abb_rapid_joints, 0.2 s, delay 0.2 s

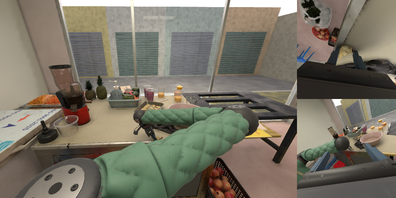R joints 53 37 -28 112 -58 61 -23, 702 -77 1217, -9 99 -7, 97 7 -21, 110. L joints 92 -11 109 122 118 94 -137, 567 589 817, 43 -19 -88, 40 92 0, 42. Torso joints 596. Camera 120 72 1393, 56 73 -38, 79 -61 -1
T_ROB_R: MoveAbsJ [53.4,36.6,-27.8,111.8,-57.7,61.4,-23.3], vmax, fine, tool0;
T_ROB_R: g_MoveTo 110.0;
T_ROB_L: MoveAbsJ [91.8,-11.3,108.5,121.7,118.2,94.2,-137.3], vmax, fine, tool0;
T_ROB_L: g_MoveTo 42.2;
Set_torso [596.3];

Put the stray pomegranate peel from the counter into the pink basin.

T_ROB_L: MoveAbsJ [92.4,-11.4,107.8,122.2,117.3,94.7,-137.2], vmax, fine, tool0;
T_ROB_L: g_MoveTo 38.4;
